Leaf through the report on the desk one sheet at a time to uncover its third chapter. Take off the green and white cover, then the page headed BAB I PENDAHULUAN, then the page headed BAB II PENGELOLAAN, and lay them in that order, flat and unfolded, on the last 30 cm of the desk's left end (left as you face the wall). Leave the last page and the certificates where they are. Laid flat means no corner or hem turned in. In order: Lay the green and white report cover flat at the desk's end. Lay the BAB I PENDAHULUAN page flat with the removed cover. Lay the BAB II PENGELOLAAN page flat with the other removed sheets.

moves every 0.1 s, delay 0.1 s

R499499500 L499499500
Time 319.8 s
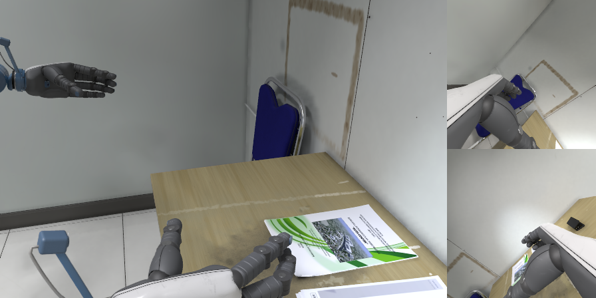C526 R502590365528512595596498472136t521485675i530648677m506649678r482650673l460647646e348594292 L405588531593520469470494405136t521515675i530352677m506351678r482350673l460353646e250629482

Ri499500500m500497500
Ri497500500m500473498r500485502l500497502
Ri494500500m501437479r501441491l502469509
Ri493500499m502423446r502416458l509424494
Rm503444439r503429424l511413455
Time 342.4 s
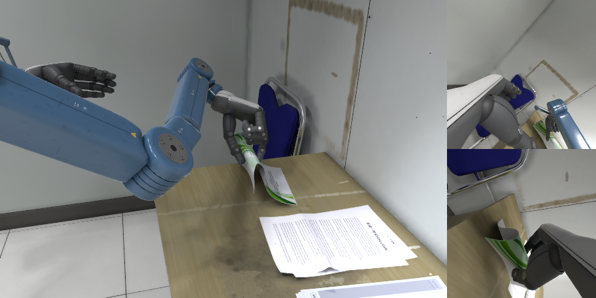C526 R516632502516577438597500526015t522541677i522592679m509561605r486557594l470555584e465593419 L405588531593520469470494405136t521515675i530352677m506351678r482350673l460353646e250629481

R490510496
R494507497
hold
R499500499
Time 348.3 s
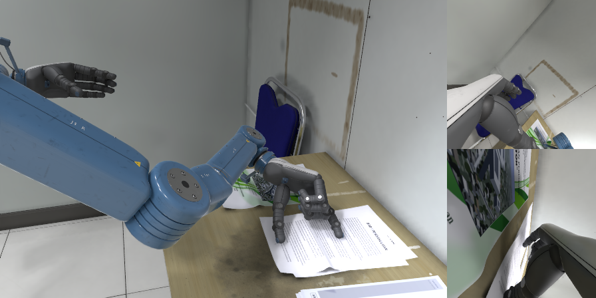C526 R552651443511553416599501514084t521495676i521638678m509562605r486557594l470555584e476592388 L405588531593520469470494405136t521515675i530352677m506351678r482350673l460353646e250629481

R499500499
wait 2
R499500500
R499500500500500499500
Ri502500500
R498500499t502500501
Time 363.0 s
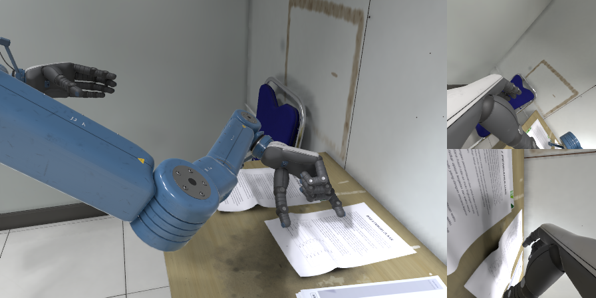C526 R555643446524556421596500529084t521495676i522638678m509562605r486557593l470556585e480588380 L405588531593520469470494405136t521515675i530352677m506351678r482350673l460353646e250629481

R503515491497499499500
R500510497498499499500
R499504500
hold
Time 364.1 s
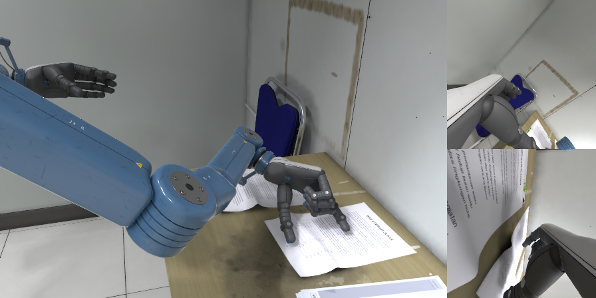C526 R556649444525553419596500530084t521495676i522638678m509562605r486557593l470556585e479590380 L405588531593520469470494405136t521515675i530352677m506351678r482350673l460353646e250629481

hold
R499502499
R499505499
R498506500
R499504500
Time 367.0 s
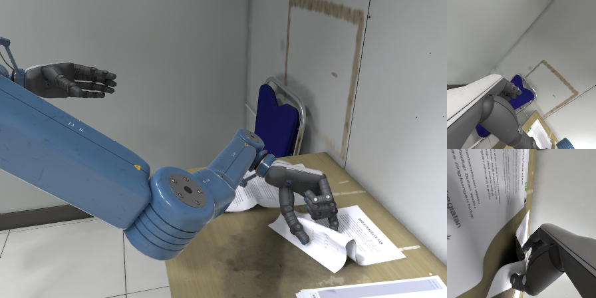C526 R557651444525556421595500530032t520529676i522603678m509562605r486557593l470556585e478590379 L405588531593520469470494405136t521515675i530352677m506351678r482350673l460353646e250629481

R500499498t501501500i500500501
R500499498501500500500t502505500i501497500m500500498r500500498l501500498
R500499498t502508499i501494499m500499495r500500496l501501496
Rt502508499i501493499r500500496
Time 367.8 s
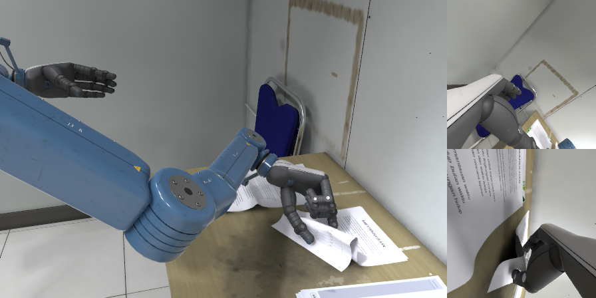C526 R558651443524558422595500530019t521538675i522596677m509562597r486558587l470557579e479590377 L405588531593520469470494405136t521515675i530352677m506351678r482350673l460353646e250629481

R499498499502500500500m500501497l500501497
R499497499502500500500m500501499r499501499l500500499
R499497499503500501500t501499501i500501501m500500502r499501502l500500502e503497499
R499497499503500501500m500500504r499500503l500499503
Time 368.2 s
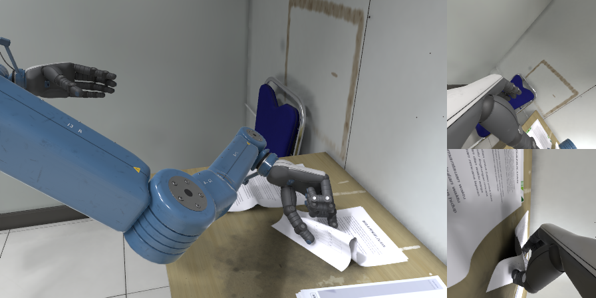C526 R558651443524560424595500530020t521538676i522596677m509562595r486558585l470558577e479589376 L405588531593520469470494405136t521515675i530352677m506351678r482350673l460353646e250629481

R499496499504500501500t500498501i499501501m500500505r500500504l501499503
R499496499505500501500t500500501i499499500r500499503l501499503
R499495498506501502500t500501500m499500503r500500503
R499495499507500502500m499500503l500499502
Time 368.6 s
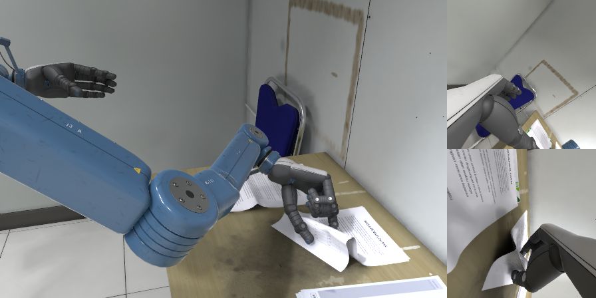C526 R558650443522566428596500530022t521537677i521597678m509562600r486558589l470556581e480588372 L405588531593520469470494405136t521515675i530352677m506351678r482350673l460353646e250629481

R499497499505500501500i500498500r500500502
Rt500501500m500500502l500500501
R499498500l501500501
R499498500500500500500r500500501
Rm500500501
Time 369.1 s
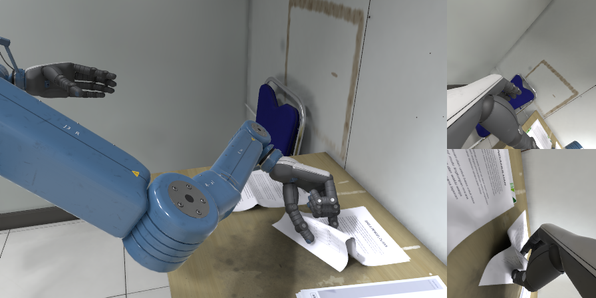C526 R558650443522569431596500530020t521538677i521596678m509561602r486558591l470556582e480588370 L405588531593520469470494405136t521515675i530352677m506351678r482350673l460353646e250629481

R499497499501500500500t500501500
R499493499503500501500
R499488499505500502500
R499484499507500502500i500498500m500501501
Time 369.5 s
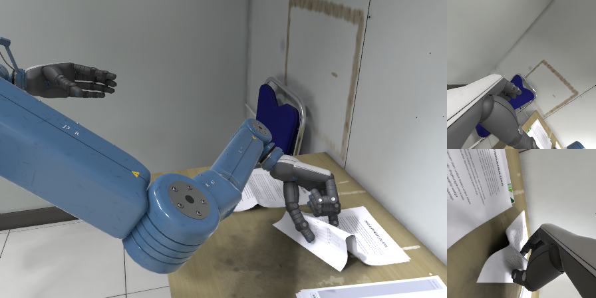C526 R558648443520572434595500530019t521539677i521596678m509561602r486558592l470556583e480587368 L405588531593520469470494405136t521515675i530352677m506351678r482350673l460353646e250629481

R499482499507500502500
R500483498506500502500t500501500
R499485499504500501500l500500501
R499487499502501500500m500500501r500500501
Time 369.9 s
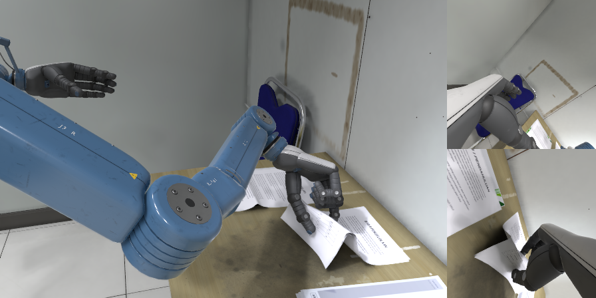C526 R558641443519578441595500530018t521539677i521595678m509562603r486558592l470556583e482584362 L405588531593520469470494405136t521515675i530352677m506351678r482350673l460353646e250629481

R499490500t500499500i500500499m500500502r500500502l500500501
R499492500t500498500l500500501
R499493500i500501500
hold
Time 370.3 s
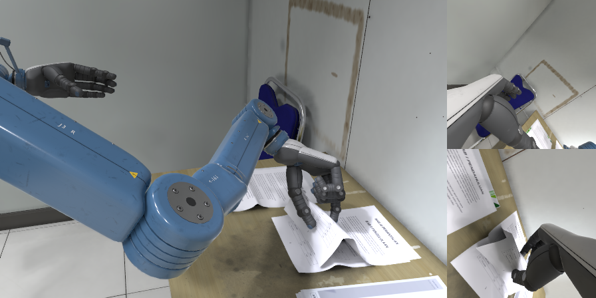C526 R558638443518579441596500529020t521538677i522595678m509562605r486558593l469556584e482584362 L405588531593520469470494405136t521515675i530352677m506351678r482350673l460353646e250629481

hold
hold
hold
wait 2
R499500501498501500500t500497500i500503500
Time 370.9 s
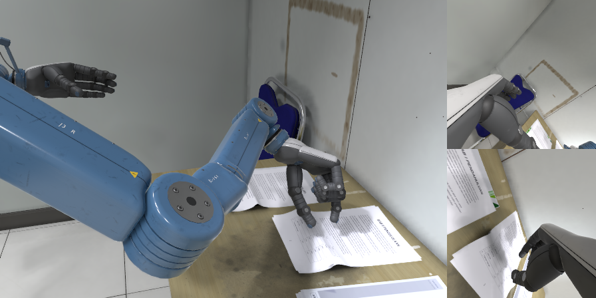C526 R558638443518579441596500529020t521537677i522596678m509562605r486558593l469556584e482583362 L405588531593520469470494405136t521515675i530352677m506351678r482350673l460353646e250629481

R499503502496501499500t500493500i500506500
R499505502495501499500t500490500i500509500
R500505501495502499500t500489500i499511500
R500504502495502499500t500489500i499511500
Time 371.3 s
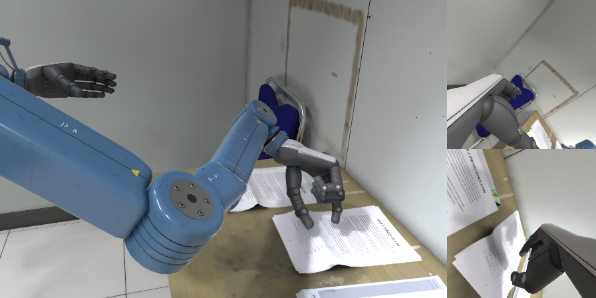C526 R558640443518575436596501528032t521529677i522604678m509562605r486558593l469556584e482585367 L405588531593520469470494405136t521515675i530352677m506351678r482350673l460353646e250629481

R499504502495502499500t500489500i500511500
R499504502495501498500t500489500i500511500
R499504502495501498500t500489500i500511500
R500504501494502499500t500488500i500511500
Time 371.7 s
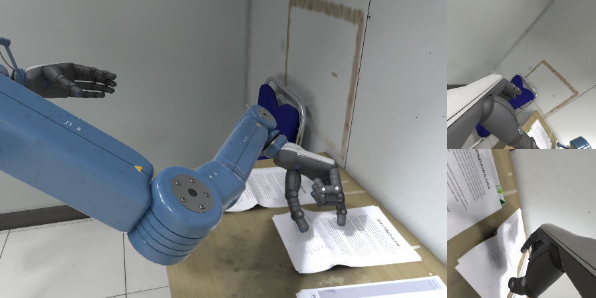C526 R558642444517570431597501525053t521516677i521618678m509562605r486558593l469556584e481586373 L405588531593520469470494405136t521515675i530352677m506351678r482350673l460353646e250629481

R500504501495502499500t500488500i500511500
R499504502495501498500t500488500i500511500
R499504502495501498500t500489500i500511500
R499504502495502499500t500492500
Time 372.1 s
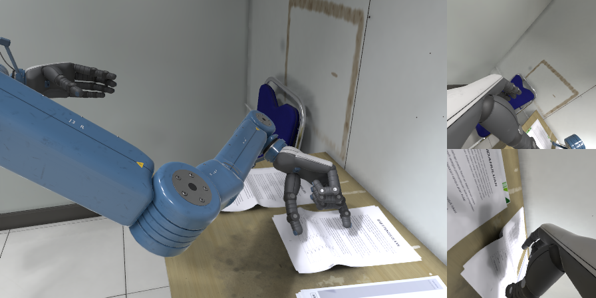C526 R558645444516564425598501522075t521501677i521632679m509562605r486558593l469556584e480588379 L405588531593520469470494405136t521515675i530352677m506351678r482350673l460353646e250629481

R500504502495502499500
R500504502495501499500
R499504502495501498500
R499504502495502498500
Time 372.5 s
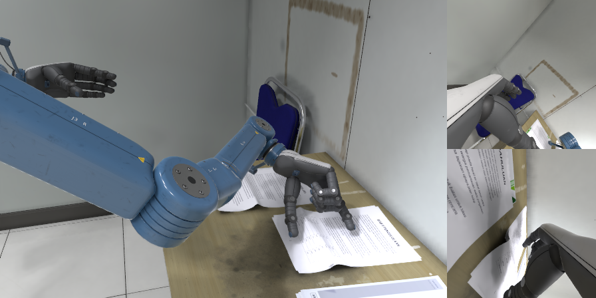C526 R559647445515558420598501519084t521495677i521638678m509562605r486558593l469556584e479588384 L405588531593520469470494405136t521515675i530352677m506351678r482350673l460353646e250629481

R499504501495502499500
R499502501
hold
hold
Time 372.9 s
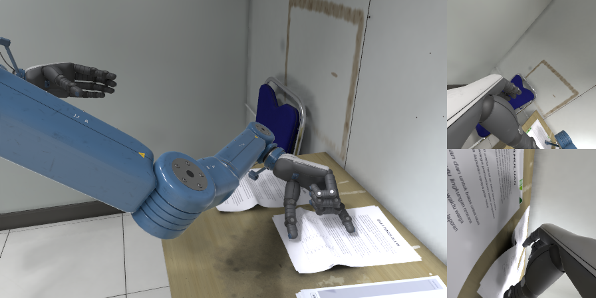C526 R559649445514553416599501517084t521495677i521638678m509562605r486558593l469556584e478589390 L405588531593520469470494405136t521515675i530352677m506351678r482350673l460353646e250629481

R499501499
R499505500
R498506500
R498504500
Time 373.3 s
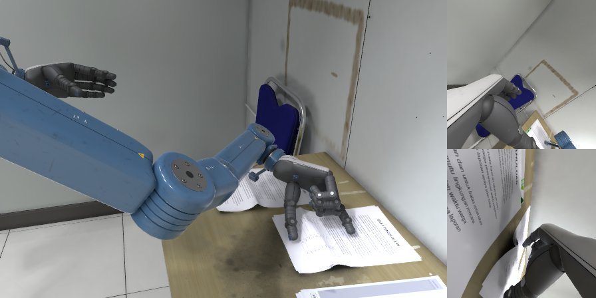C526 R559650445514553416599501517084t521495677i521638678m509562605r486558593l469556584e478590390 L405588531593520469470494405136t521515675i530352677m506351678r482350673l460353646e250629481

hold
hold
R499500499t501504501i501497501m500500499r500500499l501500499
Rt501508501i501493501m500499495r500500496l501501496
R499500500
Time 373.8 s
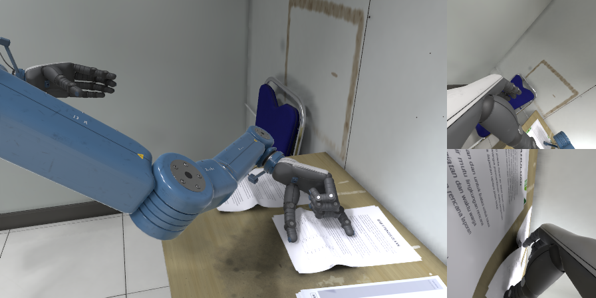C526 R559651445514553416599501517082t520496677i520637679m509562605r486558593l470556584e477590390 L405588531593520469470494405136t521515675i530352677m506351678r482350673l460353646e250629481

Rm500500495r500500496l501501496
Rm500500495r500500496l501501497
Rt502500500i501499500r500500496l501501497
Rt502501500m500500496r500501496l500501497
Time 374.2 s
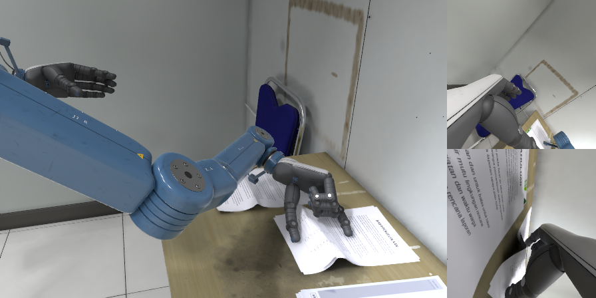C526 R559651445514553416599500517075t520501677i520633679m509561597r486558587l470557579e477590391 L405588531593520469470494405136t521515675i530352677m506351678r482350673l460353646e250629481

Rt502503500i501496500m500501496r500501496l500501497
R499500499501500500500t502504501i501495501m500501496r500501496l500501497
Rt502504501m500501496r499501497l500501497
Rt502505500i501495500m500501497r499501497
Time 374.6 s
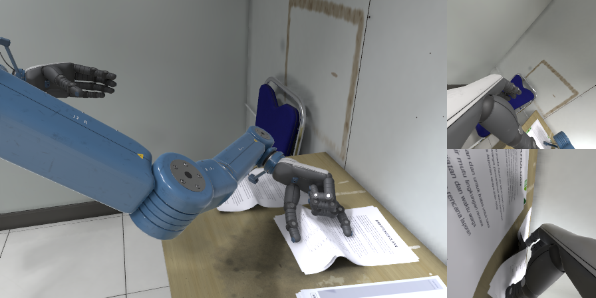C526 R559651445514553417599500517073t519502677i520631679m509562593r486559583l470558575e477590390 L405588531593520469470494405136t521515675i530352677m506351678r482350673l460353646e250629481

R498500499501500500500t502504500m500501497r499502498l500501498
R498499499r500502498e501497499
R498499498t502504500i501496500m500501499
R498499498501500500500t502504500
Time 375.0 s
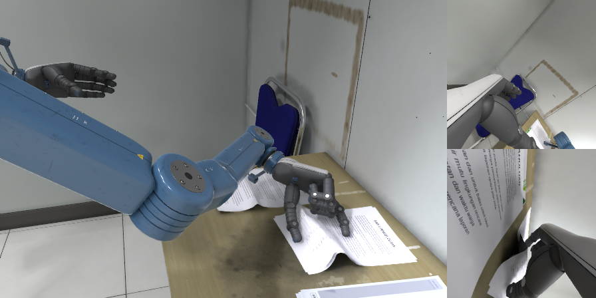C526 R559651445514554417599500517068t519506677i521627679m509563589r486560580l469560572e478589389 L405588531593520469470494405136t521515675i530352677m506351678r482350673l460353646e250629481

Rt502504500i501496501
R498499498501500500500t502505500i501495500
Ri501495500
R498499498501500500500
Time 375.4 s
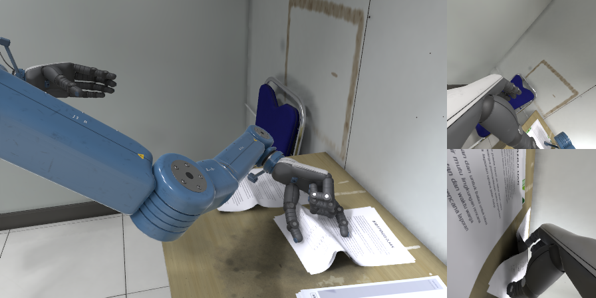C526 R558651445514555418599500517062t520510677i521623679m509564589r486561580l469560572e478589388 L405588531593520469470494405136t521515675i530352677m506351678r482350673l460353646e250629481

Rt502506500i501495500
R498499498i501495500
R498499498501500500500t502506500i501495500
R498499498t502506500i501494500
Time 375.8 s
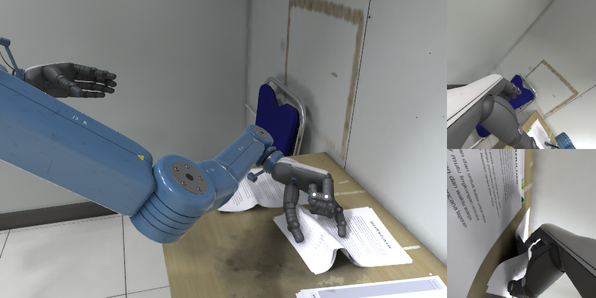C526 R558651444514556418599500517055t520515677i521619678m509564589r486561580l469560572e478590387 L405588531593520469470494405136t521515675i530352677m506351678r482350673l460353646e250629481

Rt502507499i501494499
R498499499501500501500t501507499i500493499
R498499499t501508499i500493499
Rt501507500i500493500
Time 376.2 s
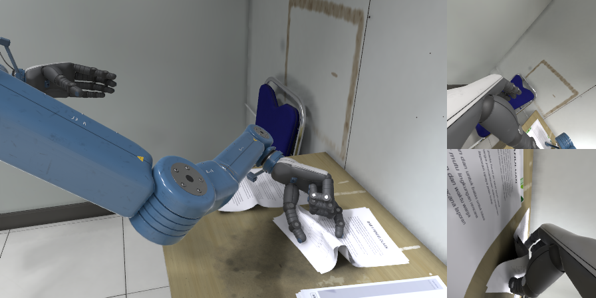C526 R558651444514557419599500517045t521522676i522612677m509564589r486561580l469560572e478589386 L405588531593520469470494405136t521515675i530352677m506351678r482350673l460353646e250629481

R499498499501500500500t501507500i500493500
Rt502506500i501494500
R499497499501500500500t502507500i501494500
R499497500502500500500t501507500i500494500
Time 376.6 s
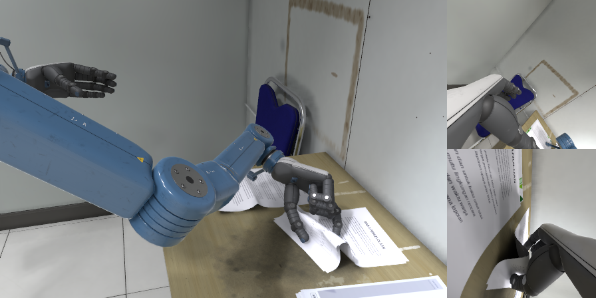C526 R558651444514558420599500517035t520528676i521605677m509564589r486561580l469560572e478589385 L405588531593520469470494405136t521515675i530352677m506351678r482350673l460353646e250629481

R499497500503500500500t501506499i500494499
R499496499504500500500t501506499i500494499
R499496498504500500500t501505499i501495499
R499496498504500501500
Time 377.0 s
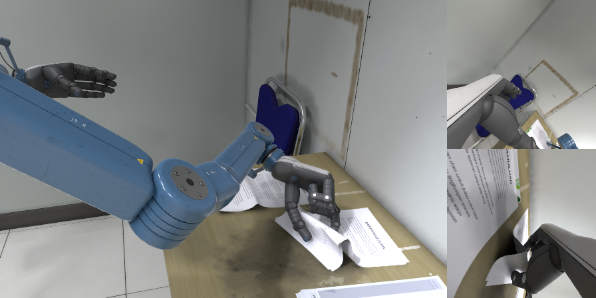C526 R558650444514562423598500517023t522536675i522597677m509564589r486561580l469560572e479589382 L405588531593520469470494405136t521515675i530352677m506351678r482350673l460353646e250629481

R498496499506500501500t500503500i500497500
R499495499508500501500
Rt500501501i500500501m500500501l501499501
R499497499502501500500m500499503r500500502l501499502
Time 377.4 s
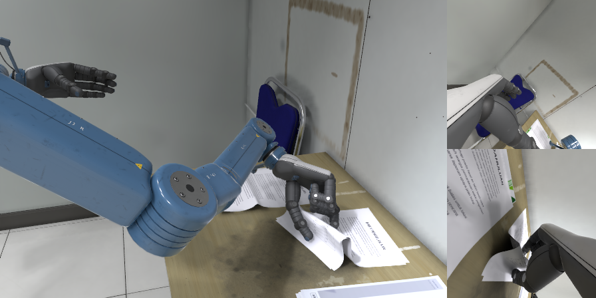C526 R558649444513569429598500518019t522539675i522594677m509564589r486561580l469560572e479589378 L405588531593520469470494405136t521515675i530352677m506351678r482350673l460353646e250629481

R498499500t500499501i500501501m500499505r500499504l501498503
R499499500500500500500m500499506r500498505l501498504
R499498500m500499506r500498505l501498504
R499494499503500501500m500499505r500499504l501499504
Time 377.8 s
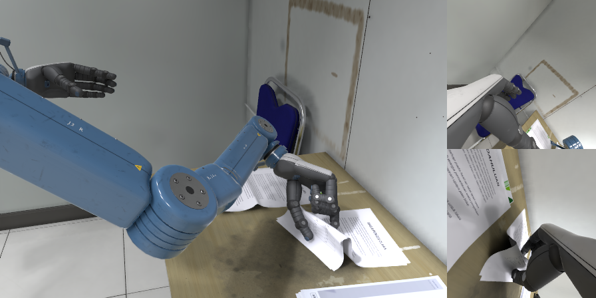C526 R558650444512570429599500517020t522538677i522596678m509563595r486559584l470557576e479589378 L405588531593520469470494405136t521515675i530352677m506351678r482350673l460353646e250629481

R499489498506500501500m500499504r500499504l500499504
R499486498507500501500m500500504r500499503
R499484498506500501500r500499503l500500502
R500484499506500501500m500500503l501500502
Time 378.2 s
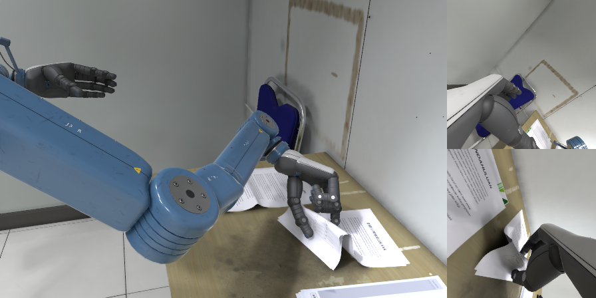C526 R558646444512575435598500518020t522538677i522596678m509562600r486558589l469556581e480587372 L405588531593520469470494405136t521515675i530352677m506351678r482350673l460353646e250629481

R499486499505501501500
R499489499r500500501
R499491500i499499500
R499492500500500500500
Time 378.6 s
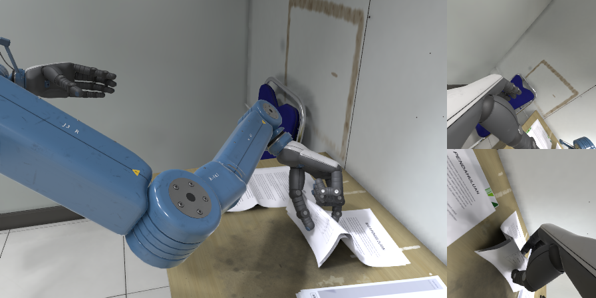C526 R558641444510579439599500517020t522538677i522596678m509561602r486557591l470556582e481586370 L405588531593520469470494405136t521515675i530352677m506351678r482350673l460353646e250629481

R499493500m499500501l500500501
hold
Rr500500501
hold
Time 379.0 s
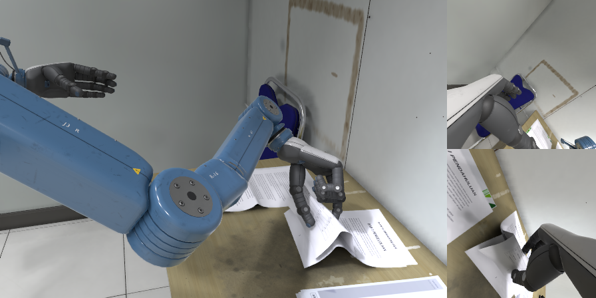C526 R558639444510579439599500517019t522538677i521596678m509561603r486557591l470556583e481586370 L405588531593520469470494405136t521515675i530352677m506351678r482350673l460353646e250629481

hold
hold
Rt500497500i500502500m500501503r500500502l500500501
Rt500494500i500505500
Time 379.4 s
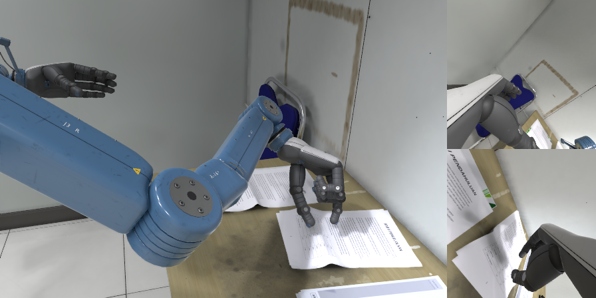C526 R558639444510579439599500517019t522538677i521596678m509561603r486557592l470556583e481586370 L405588531593520469470494405136t521515675i530352677m506351678r482350673l460353646e250629481

hold
hold
Rt500499500
R499499500499500500500t500498500i500502500
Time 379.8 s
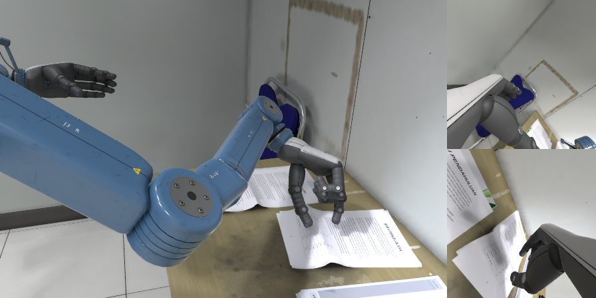C526 R558639444510579439599500517028t521532677i522601678m509562606r486557594l469556584e481586370 L405588531593520469470494405136t521515675i530352677m506351678r482350673l460353646e250629481

R500501500497501499500t500495500i500505500
R500503501495502499500t500491500i500509500
R500504502494502499500t500489500i500510500
R501504501494502499500t500489500i500511500
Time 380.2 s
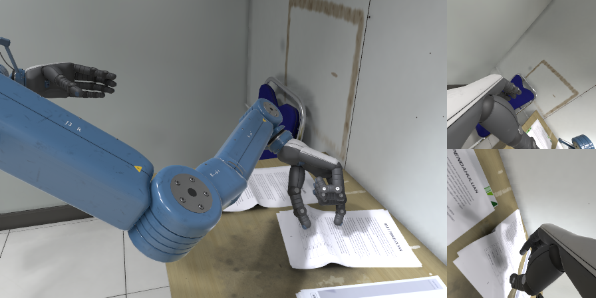C526 R558641444509575434599501515040t521524677i522609678m509562606r486557594l469556584e481586375 L405588531593520469470494405136t521515675i530352677m506351678r482350673l460353646e250629481

R501504501494503499500t500489500i500511500
R501504500494503499500t500489500i500511500
R501504501494502499500t500489500i500511500
R501504501495502499500t500489500i500511500
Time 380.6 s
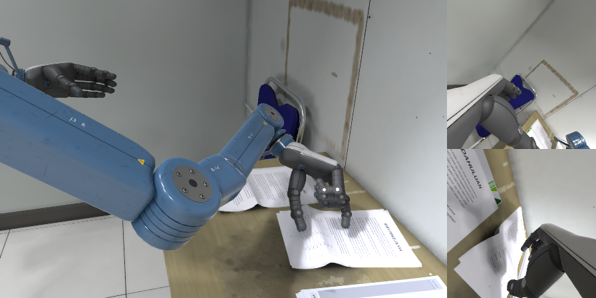C526 R559644444507568427599501510061t521510677i522623678m509562606r486557594l469556584e480587382 L405588531593520469470494405136t521515675i530352677m506351678r482350673l460353646e250629481

R501503501495502499500t500489500i500511500
R500504501494502499500t500488500i500511500
R501504501494502499500t500491500i500508500
R501504501494502499500
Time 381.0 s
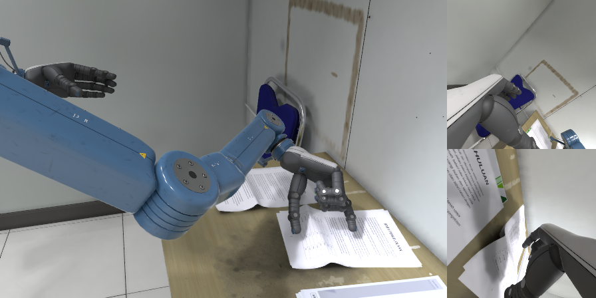C526 R560646444505562421600501506082t521496677i522637678m509562606r486557594l469556584e479587389 L405588531593520469470494405136t521515675i530352677m506351678r482350673l460353646e250629481

R501504500494502499500
R501504500495502499500
R501504501495502499500
R500503501495501499500
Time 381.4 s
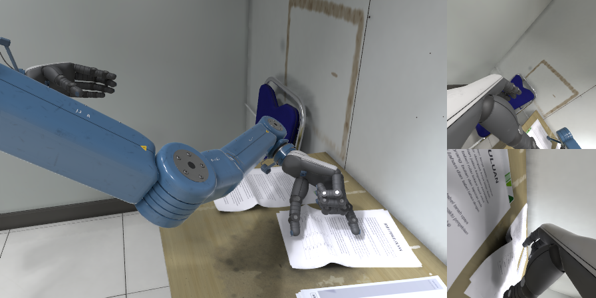C526 R561648444502555416600500502085t521495677i522639678m509562606r486557594l469556584e478587397 L405588531593520469470494405136t521515675i530352677m506351678r482350673l460353646e250629481

hold
hold
hold
R499498499
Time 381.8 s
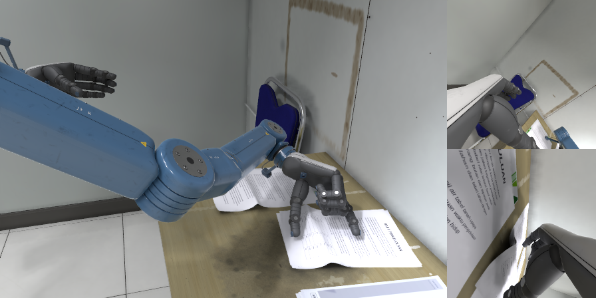C526 R561648444502553415600500503085t521495677i522639678m509562606r486557594l469556584e478588399 L405588531593520469470494405136t521515675i530352677m506351678r482350673l460353646e250629481

hold
hold
R499502500
R499506500
R498506499
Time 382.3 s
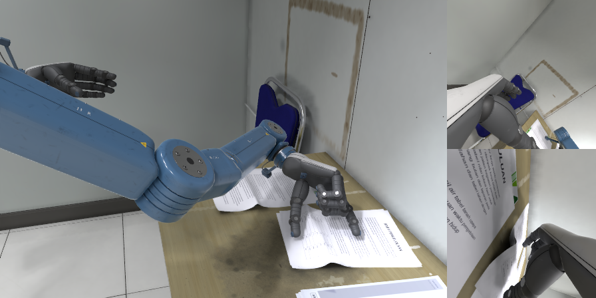C526 R561649444502553415600500503085t521495677i522639678m509562606r486557594l469556584e477588399 L405588531593520469470494405136t521515675i530352677m506351678r482350673l460353646e250629481

R498504500
hold
hold
R499499499t502500500
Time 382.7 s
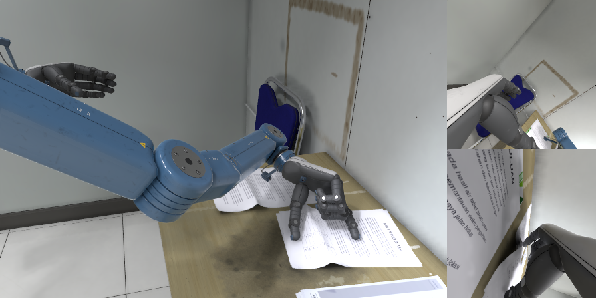C526 R561651444502553415600500503084t519495677i521639678m509562606r486557594l469556584e477588400 L405588531593520469470494405136t521515675i530352677m506351678r482350673l460353646e250629481

Rt503500500
hold
hold
R499500500t504500500
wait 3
